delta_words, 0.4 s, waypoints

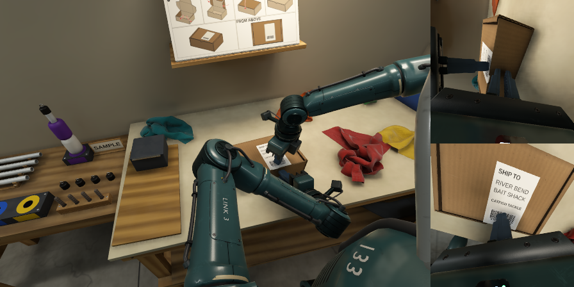R 171 517 434, -2 100 7, 69 -3 72, 0. L 183 549 393, -26 37 89, 10 93 -36, 10. Base. Camera 600, -5 70 71, 100 7 0

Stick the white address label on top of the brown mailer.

R right 2 up 2 near 2 open 40 L right 1 up 3 near 1 open 40 B500500500
